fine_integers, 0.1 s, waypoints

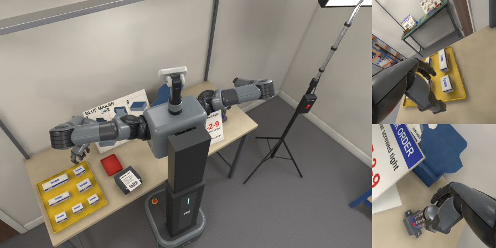R 276 -498 1009, 1 -1 -100, 79 62 0, 44, tips 17 16 123, 26 77 125, 6 77 124, -13 40 66. L 278 490 995, 0 0 -100, 48 -88 0, 71, tips 17 -3 124, 27 -90 125, 6 -90 125, -13 -40 67. Base. Camera -696 363 2290, 56 -32 -76, -44 -89 5
27607,-49807,100918,13721,28139,-38,4440,1685,1611,12344,2625,7667,12477,560,7734,12431,-1312,4019,6579,27813,49050,99547,-30418,-7753,28,7082,1669,-268,12382,2748,-8979,12491,560,-9021,12465,-1312,-4037,6668,0,0,0

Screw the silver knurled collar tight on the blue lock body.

27526,-49854,100894,3771,31167,-173,4499,1677,1672,12343,2658,7758,12478,560,7723,12435,-1324,4036,6589,27790,49019,99488,-30406,-7752,32,7104,1632,-329,12379,2798,-8992,12492,560,-9038,12466,-1332,-4102,6579,2,-3,6
